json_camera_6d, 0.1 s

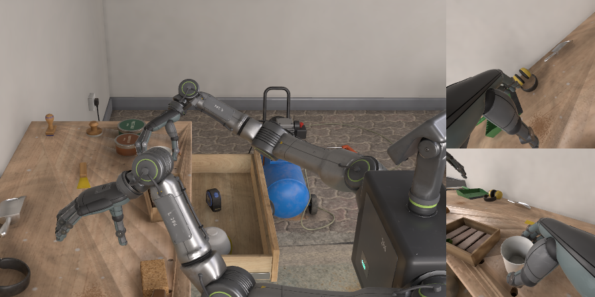R -209 27 1937, 3 100 -2, -93 2 -36, 81, tips 18 7 148, 25 105 150, 5 105 149, -15 106 145, -33 107 129. L -301 201 1372, -18 88 43, 98 19 4, 114, tips 18 13 147, 25 -124 148, 5 -124 149, -15 -125 145, -33 -123 122. Camera 1895, 2 -88 -48
{"right": {"position": [-0.209, 0.027, 1.937], "rotation": [0.359, -0.033, -0.933, -0.933, 0.019, -0.360], "gripper": 0.081, "thumb": [0.018, 0.007, 0.148], "index": [0.025, 0.105, 0.150], "middle": [0.005, 0.105, 0.149], "ring": [-0.015, 0.106, 0.145], "little": [-0.033, 0.107, 0.129]}, "left": {"position": [-0.301, 0.201, 1.372], "rotation": [0.049, -0.429, 0.902, 0.982, 0.188, 0.036], "gripper": 0.114, "thumb": [0.018, 0.013, 0.147], "index": [0.025, -0.124, 0.148], "middle": [0.005, -0.124, 0.149], "ring": [-0.015, -0.125, 0.145], "little": [-0.033, -0.123, 0.122]}}

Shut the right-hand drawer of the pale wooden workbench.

{"right": {"position": [-0.209, -0.008, 1.934], "rotation": [0.360, -0.032, -0.933, -0.933, 0.019, -0.360], "gripper": 0.084, "thumb": [0.018, 0.004, 0.148], "index": [0.025, 0.107, 0.149], "middle": [0.005, 0.107, 0.149], "ring": [-0.015, 0.108, 0.145], "little": [-0.033, 0.109, 0.129]}, "left": {"position": [-0.301, 0.201, 1.371], "rotation": [0.049, -0.429, 0.902, 0.981, 0.188, 0.036], "gripper": 0.114, "thumb": [0.018, 0.013, 0.147], "index": [0.025, -0.124, 0.148], "middle": [0.005, -0.124, 0.149], "ring": [-0.015, -0.125, 0.145], "little": [-0.033, -0.123, 0.122]}}
